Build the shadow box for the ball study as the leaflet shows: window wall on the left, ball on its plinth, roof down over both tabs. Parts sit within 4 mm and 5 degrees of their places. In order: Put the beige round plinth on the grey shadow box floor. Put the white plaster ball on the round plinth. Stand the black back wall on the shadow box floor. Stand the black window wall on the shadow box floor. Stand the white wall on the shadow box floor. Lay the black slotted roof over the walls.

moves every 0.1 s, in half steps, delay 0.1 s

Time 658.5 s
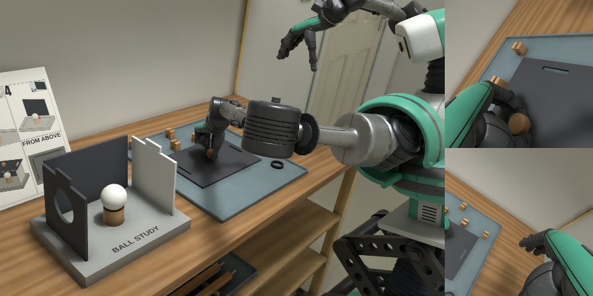C528 R563575531500600500432500574096t515488623i521606624m504606625r487607622l472604602e647544563 L511647516501600500525500403020t515471624i524436625m507437625r490460562l479460556e531575413

L500470500r500500497l500500498
L500450500
L500440500i498512496m500507497r500499497l500499498
L500444500
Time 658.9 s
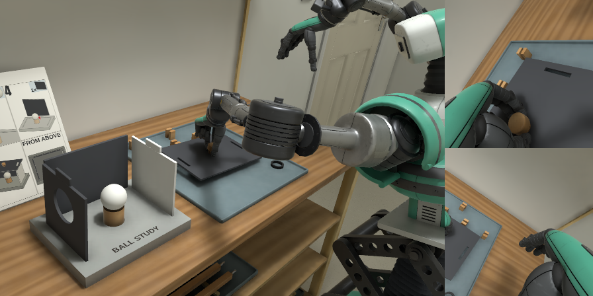C528 R562575531500600500432500574096t515488623i521606624m504606625r487607622l472604602e647544563 L511641516500600500525500403018t514470624i524436625m506439624r490460559l479460553e531574412

L500464500
Lt503479493r499499499l500499499
hold
hold
Lr500499499l500499499
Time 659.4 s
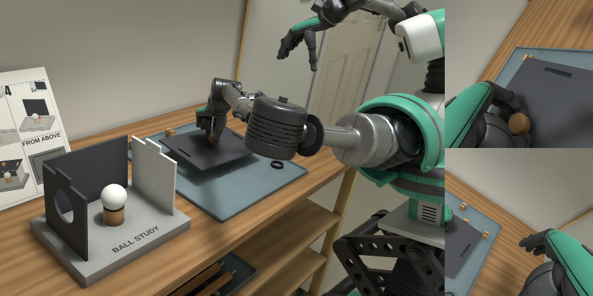C528 R562575531500600500432500574096t515488623i521606624m504606625r487607622l472604602e647544563 L511635516501600500525500403018t514470624i524436625m506438624r490459557l478459552e532573411

L502494501
L500470500
L496442494
L488414485
L481402472
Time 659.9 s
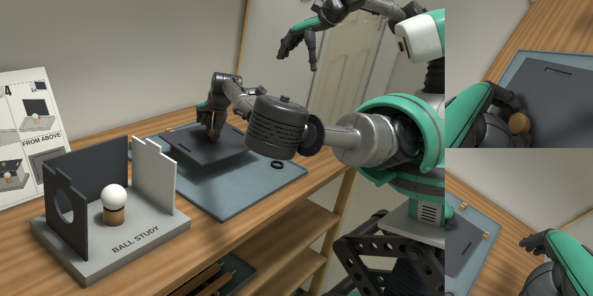C528 R562575531500600500432500574096t515488623i521606624m504606625r487607622l472604602e647544563 L511629515500600500525500403018t514470624i524436625m506438624r490458556l478458551e533572410

L469402457
L457412442501498498500
L449428430
L443440422
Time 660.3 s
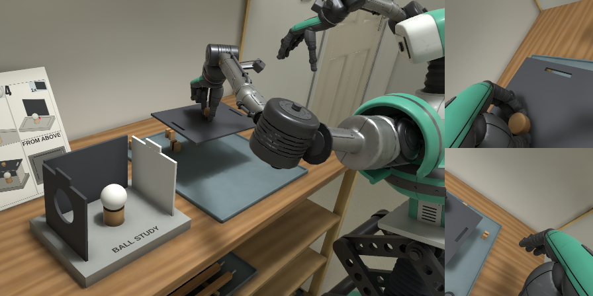C528 R563575531500600500432500574096t515488623i521606624m504606625r487607622l472604602e647544563 L503608505501600501526501403018t514470624i524436625m506438624r490458556l478458551e536574402

L442452415499500497500
L441460410499498497500
L440470408
L439478405498498499500
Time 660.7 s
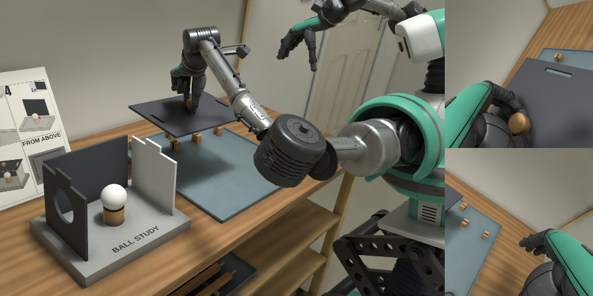C528 R563575531500600500432500574096t515488623i521606624m504606625r487607622l472604602e647544563 L491599487502600501526500404018t514470624i524436625m506438624r490458556l478458551e538579398

L439484403499498497500
L439490403
L442494402
L442496402498498499500
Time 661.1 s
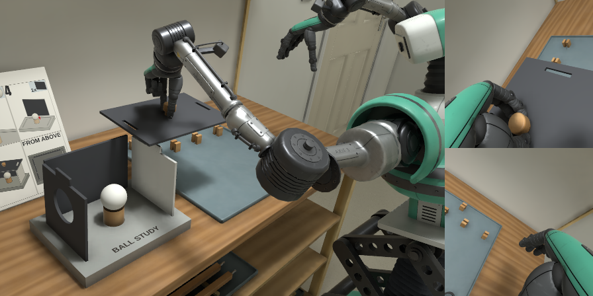C528 R562575531500600500432500574096t515488623i521606624m504606625r487607622l472604602e647544563 L480596470504600501527500404018t514470624i524436625m506438624r490458556l478458551e539582396

L443500400
L443504400498498499500t504479493i498513496m500507497r500499500
L445506399499498497500
L448508402
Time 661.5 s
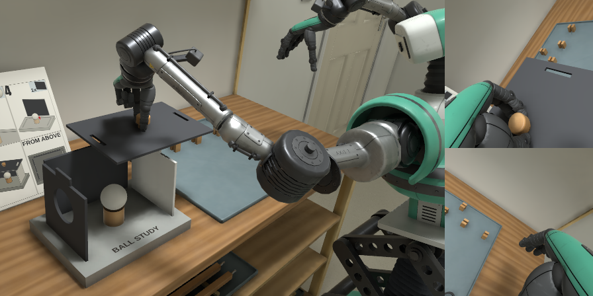C528 R562575531500600500432500574096t515488623i521606624m504606625r487607622l472604602e647544563 L468597449505600502528500404018t514470624i524436625m506438624r490458556l478458551e539582396

L459510419498498499500
L470508442
L484506469e494496511
hold
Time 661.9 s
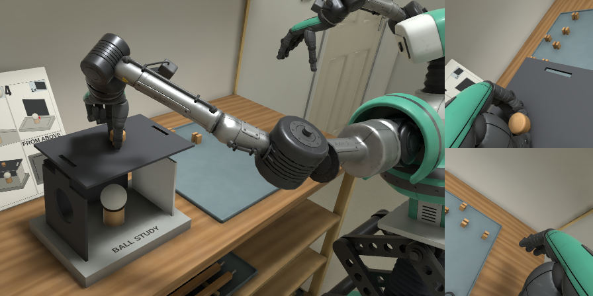C528 R562575531500600500432500574096t515488623i521606624m504606625r487607622l472604602e647544563 L459599432506600502529500404018t515471624i524436625m506438624r490457556l478458551e537577399

hold
hold
L502498501500500500500
L502502501503500497500
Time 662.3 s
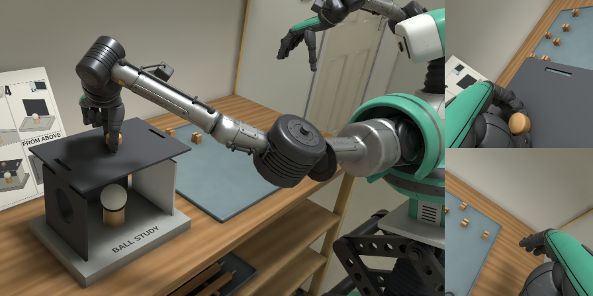C528 R562575531500600500432500574096t515488623i521606624m504606625r487607622l472604602e647544563 L458599431506600501529500404018t515471624i524436625m506438624r490457556l478458551e537577399

L500506500506498496500
L499508502506498496500
L500510500
L500508500
